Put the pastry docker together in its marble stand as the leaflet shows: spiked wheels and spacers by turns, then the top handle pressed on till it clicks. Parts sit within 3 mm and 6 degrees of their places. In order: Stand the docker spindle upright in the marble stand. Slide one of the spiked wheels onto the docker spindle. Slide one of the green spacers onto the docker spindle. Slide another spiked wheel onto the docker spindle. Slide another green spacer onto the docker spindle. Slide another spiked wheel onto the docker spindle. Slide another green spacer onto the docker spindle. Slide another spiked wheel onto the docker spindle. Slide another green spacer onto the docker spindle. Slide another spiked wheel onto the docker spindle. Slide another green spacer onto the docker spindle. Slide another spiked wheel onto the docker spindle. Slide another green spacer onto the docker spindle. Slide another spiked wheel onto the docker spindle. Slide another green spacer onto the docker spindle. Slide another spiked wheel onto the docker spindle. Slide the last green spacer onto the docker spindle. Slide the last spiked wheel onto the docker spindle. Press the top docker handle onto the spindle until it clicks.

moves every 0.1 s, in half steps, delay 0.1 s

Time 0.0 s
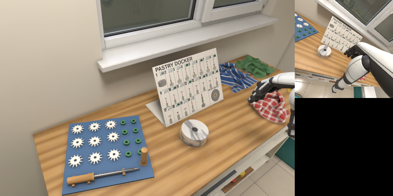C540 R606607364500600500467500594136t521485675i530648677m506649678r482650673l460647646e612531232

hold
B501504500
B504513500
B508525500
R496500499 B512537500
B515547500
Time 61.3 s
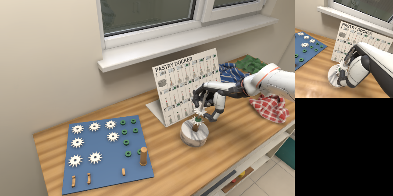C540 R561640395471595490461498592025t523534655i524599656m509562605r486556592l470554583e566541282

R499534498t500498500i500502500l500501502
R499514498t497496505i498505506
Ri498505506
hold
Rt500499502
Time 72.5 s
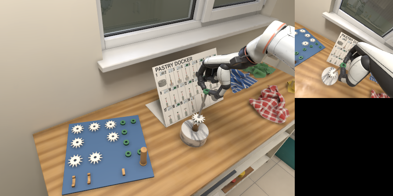C540 R561613396491599493454502589009t524545654i525586657m509564589r485561579l469559572e561537274

R499510498
R499502498
hold
hold
R501514497497500505500
R501534497496500508500
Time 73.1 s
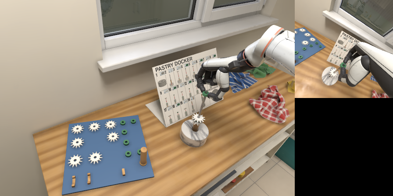C540 R561615396491599493454502589009t524545654i525586657m509564588r485561579l469559572e561537275

R502554499494500513500
R502566499492500515500
R504576499492502515500
R501574497494502513500
R499568498498500507500
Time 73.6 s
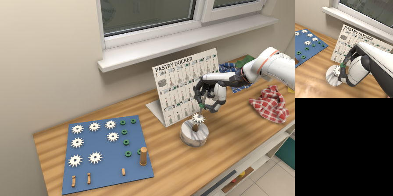C540 R561632396479597486454502589009t524545654i525586657m509564589r485561579l469559572e565541282

R499562498
R501544496
R501526496t501503499
R499512498t500501500i500499500
Rt500499500i500501500
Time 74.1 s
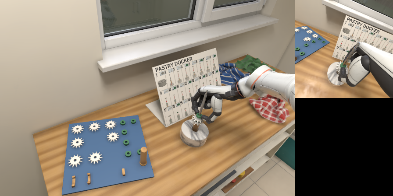C540 R561645396477596486454502589009t524544654i525586657m509564589r485561579l469559572e567544287

R499498498500500500500t500499500
Rt500498500i500502500
Rt500497500i500503500
Rt500494500i499508500m500499503r500499502l500499502
Rm500499508
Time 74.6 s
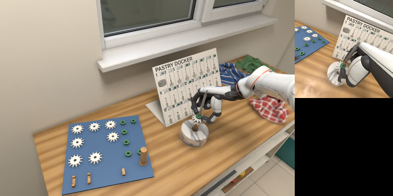C540 R561646396477596486454502589014t524541654i525589657m509564589r485561579l469559572e567544288

Rt500497500m500499508r500497509l501497507
Rm500500509r500498506l501498504
Rm500500508r501496506l501498508
Rm500499507r500498505
Rm500499505l501499506
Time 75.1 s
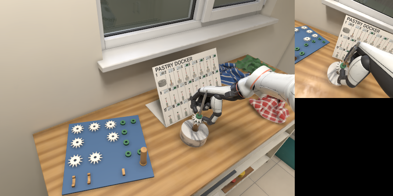C540 R561646396477596486454502589020t524537654i524595657m509563602r486556588l469556580e567544288

Rr500500503
Rr500501502
Rr500501502
hold
R502496499t500498500i500503499
R514486504t498493504i498508503
R527476510t498492505i498508504
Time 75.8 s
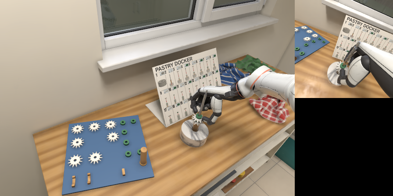C540 R561646396477596486454502589020t524537654i524596657m509562605r486557593l470555585e567544288

R542468520500498500500
R549460526500496500500
R529440524500488500500
R501420515502480499500
R483404512502474499500
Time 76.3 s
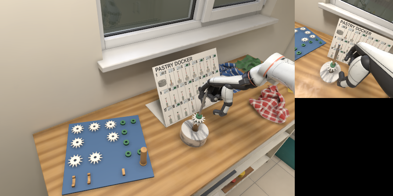C540 R571635402477596485450502586032t522529659i522603661m509562605r486557593l470555585e571548292

R476394510502472499500
R473396509499472498500
R467398509499472498500
R448410509500476500500
R432432506500482500500
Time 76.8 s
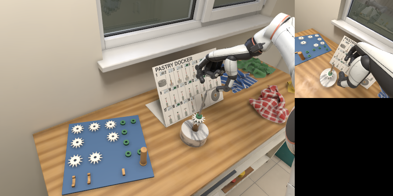C540 R564606406484597482428502570032t522529659i522604661m509562605r486557593l470555585e570554300

R414468501502490499500
R404506496501502497500
R403532492501510497500
R404550492504514499500
R411558492504516499500
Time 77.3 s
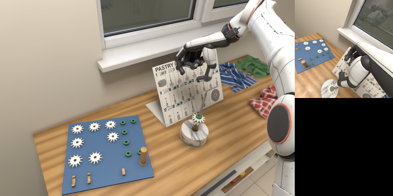C540 R542603406487597482426503568032t522529659i522604661m509562605r486557593l470555585e562550297

R411562492504518499500
R411562492504518499500
R412562489506518498500
R412562489506518498500
R413562491506518498500
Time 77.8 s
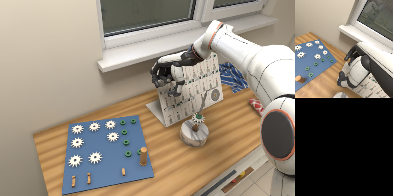C540 R518620404486598485438503578032t522529659i522604661m509562605r486557593l470555585e552543288

R413562493504518499500
R411562492504518499500
R413562491506518498500
R414562489506518498500
R414562489506518498500
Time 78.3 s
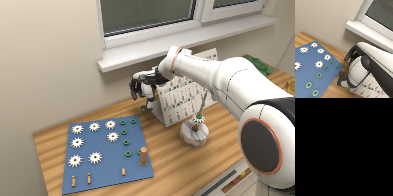C540 R494637403486599490451502587032t522529659i522604661m509562605r486557593l470555585e544543286

R410562490504516499500
R408560491504512499500
R411556492506504498500
R404550490506490498500
R404542490505478496500
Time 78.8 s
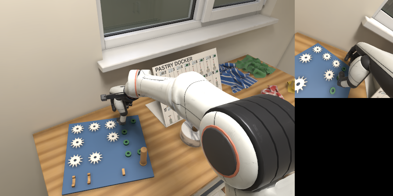C540 R469654401488599494462501592032t522529659i522604661m509562605r486557593l470555585e532547290

R408542491503476497500
R417546492502480499500
R441540494503488501500
R465528497
R485514499
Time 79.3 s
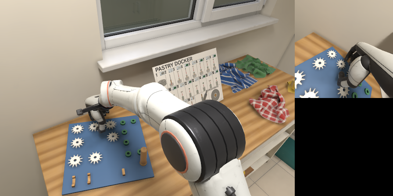C540 R446666399493600494446501584032t522529659i522604661m509562605r486557593l470555585e521557297

hold
R502498499
hold
hold
hold
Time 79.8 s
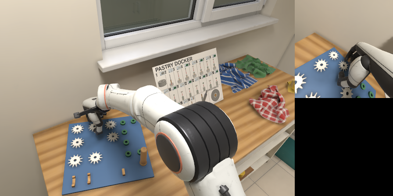C540 R444668399491599494446500584032t522529659i522604661m509562605r486557593l470555585e520558298

hold
R504498499
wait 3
R503508514500498500500
R503518527500496500500
R504526530
R502522525501498502500
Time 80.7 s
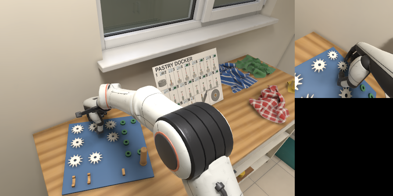C540 R444670402492599494444501583032t522529659i522604661m509562605r486557593l470555585e519561301

R500520513501498502500
R501518504t501503495i501497495
R502514499t500503499i500498500m500500499
R501510497t501502496i501499497m499500500
R501504497t500501501i500499500
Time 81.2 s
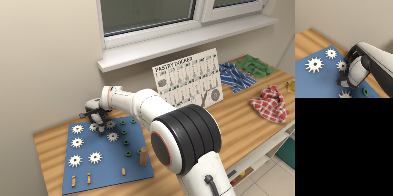C540 R444676405491599494443500582029t523532657i523601659m509562605r486557593l470555585e518566305

Rt501503500i501497498m500500497r500501498l501501497
Rt500503501m501500495r500500496l501501496
Rt500503500r500500496
Rt500504497i500496498m500500495r500500496l500500496
Rt501504497m500500496r500500496
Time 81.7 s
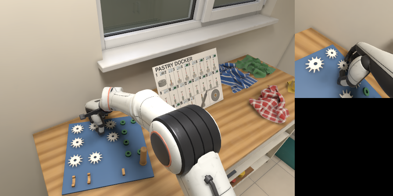C540 R444677405491599494443500582025t523534656i524599657m509562601r486557590l470556581e518566305

R502500499t501504497i501496498m500500496r500501496l501501497
Rt501506498i501494498m500500496r500501496l501501497
Ri501494499m500500496r500501496l501501497
Rm500500496r500501496l500501497
R501496497m500501496l500501497
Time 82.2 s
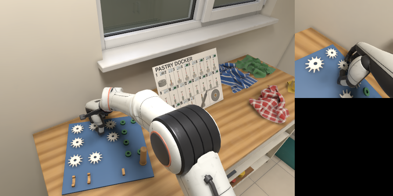C540 R444677405491599494443500582023t523535654i524597656m509562594r486558584l470557576e518566305

R504484499t501507498r499501498
R506466498i501494498m500502498r499502498l500501498
R515442499m500501498
R529430499t500504499i500496499m500501499r500502499
R552432497m500500502r500501501l500500501
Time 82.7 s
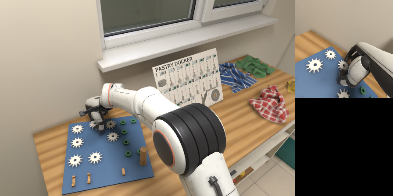C540 R445670405491599494443500582024t524535655i524597656m509564590r486560580l469559573e520563303

R574438494500498500500m500499503
R585440495t501505499i501495499m500499502
R587442494498498501500i501495498m500500499r499500499l501500500
R589442496t501506498i501494498r499501499l501500499
R587442494497498499500t501507498i501493497m500501498r500501498
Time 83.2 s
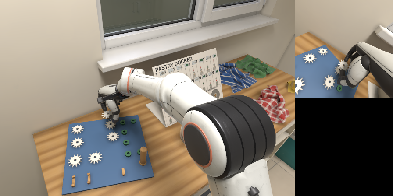C540 R464653405491599495443499582023t523535655i524597657m509563591r486560581l469559574e531551295

R585442495497496499500
R587442494
R587444494
R587442494500498500500
R585442495
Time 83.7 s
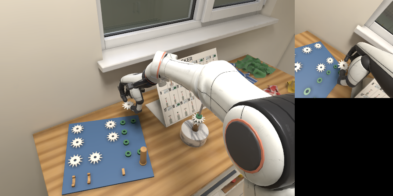C540 R488638404490599495441499581023t524535655i524597657m509564589r486561580l469559572e542544287

R587442494497498499500
R589442496497498499500
R587444496
R587442494498498501500
R587440494499496498500
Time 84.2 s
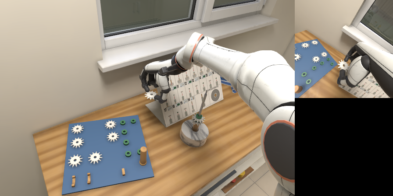C540 R511622403490599495440498580023t524536655i524597657m509564589r486561580l469559572e550540281

R587442494499496498500
R587444496
R591452495
R595460494
R599476494498498501500
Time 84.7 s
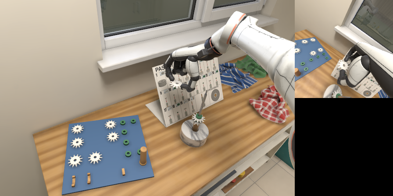C540 R535607402490599495439498579023t524536655i524597657m509564589r486561580l469559572e556539279

R599490494
R597500495
R589504494
R566504495
R545504496
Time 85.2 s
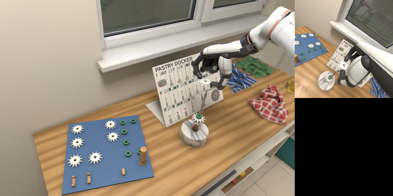C540 R561605401489599495438498578023t524536655i524597657m509564589r486561580l469559572e564541282

R520500497i501494498
Rt501506498
Rt501504499i501496499r499500500
Ri500497499m500499502r500499502l501499502
Rm500499504r500499503l501499503
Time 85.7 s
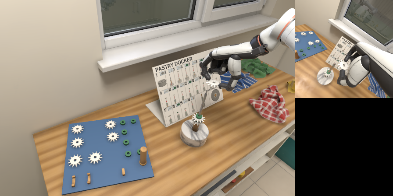C540 R568605401490599494438498578023t524536655i524597657m509564589r486561580l469559572e566542284

Rm500499504r500499503
R499498496
hold
R497498497
hold
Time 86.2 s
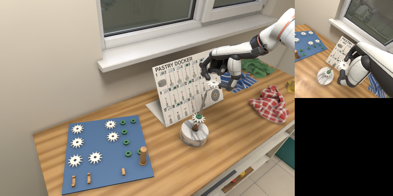C540 R567605401490599494438498578023t524536655i524597657m509563594r486560583l469558575e566542283

hold
Rm500500501r500500501l501500501
R493500492501500497500
R482500483
R473502475503500497500
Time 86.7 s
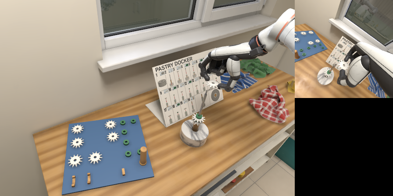C540 R566606400491599494438499578023t524536655i524597657m509563594r486560584l470558576e566541283

R470504474504500494500
R477510480
R490516489t500504499i500496499
R499522496m500500499r500500499
R499522498
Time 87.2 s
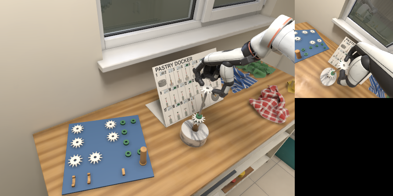C540 R561609396494600497438499579023t524536655i524597657m509563594r486560584l470558576e562538276

R499522498m500499500
R501520497m500500501r500499500
R501516497
hold
hold
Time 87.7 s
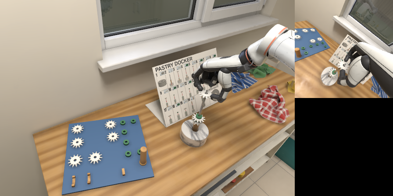C540 R561615396493600496438499578023t523536655i524597657m509563595r486559584l470558576e562538277

hold
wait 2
R499514498497502505500r500500501
R499532498493502511500t500502499i500498499m500499503r500499503l501499502
R502550499488500515500t500500499i500500499m500499508r499500505l500499502
R504560501487500517500t500499499i500501499m500500509r499500506l501497505
